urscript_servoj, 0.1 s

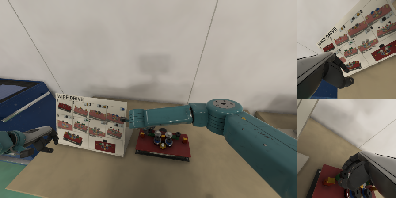R joints 80 10 -97 91 44 -101 122, 490 -53 103, 0 0 -100, 77 -64 0, 30, tips 15 23 124, 24 68 125, 6 68 125. L joints 65 89 -76 128 51 -53 53, 411 371 163, 0 0 -100, -100 1 0, 9, tips 15 -29 125, 15 -64 125, 6 -44 74. Torso joints 378. Base. Camera 132 -9 598, 79 -9 -61, -11 -99 0
servoj([1.3962, 0.1824, -1.6957, 1.5952, 0.7749, -1.7645, 2.1304]) # right
rq_move(176) # right
set_thumb([0.015, 0.023, 0.124]) # right
set_index([0.024, 0.068, 0.125]) # right
set_middle([0.006, 0.068, 0.125]) # right
servoj([1.1429, 1.5494, -1.3274, 2.2415, 0.8844, -0.9199, 0.9221]) # left
rq_move(230) # left
set_thumb([0.015, -0.029, 0.125]) # left
set_index([0.015, -0.064, 0.125]) # left
set_middle([0.006, -0.044, 0.074]) # left
set_torso([0.378])
set_base([0.000, 0.000, 0.0000])

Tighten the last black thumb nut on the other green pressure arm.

servoj([1.4564, 0.3229, -1.7750, 1.7700, 0.7044, -1.5030, 1.8601]) # right
rq_move(162) # right
set_thumb([0.015, 0.022, 0.124]) # right
set_index([0.024, 0.072, 0.125]) # right
set_middle([0.006, 0.072, 0.125]) # right
servoj([1.1449, 1.5508, -1.3255, 2.2433, 0.8873, -0.9222, 0.9205]) # left
rq_move(229) # left
set_thumb([0.015, -0.030, 0.125]) # left
set_base([0.000, 0.000, 0.0001])
